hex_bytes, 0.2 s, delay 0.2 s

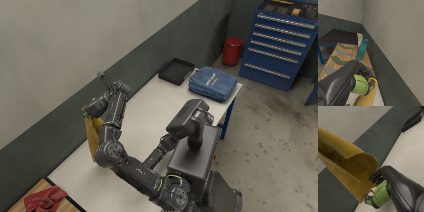R -349 1114 664, -99 9 12, 12 0 99, 41, tips 15 19 124, 21 75 125, 4 75 125, -13 76 122, -28 78 109. L -389 746 705, -65 64 41, 53 0 85, 0, tips 16 -43 122, 21 -57 125, 4 -55 124, -13 -53 121, -28 -55 109. Base. Camera 1294, -4 73 69, 100 6 0

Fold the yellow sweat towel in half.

8057F188380080080090F800800800800800800800800800800800800800800800800800800800800800FEF800800800800800800800800800800800800800800800800800800
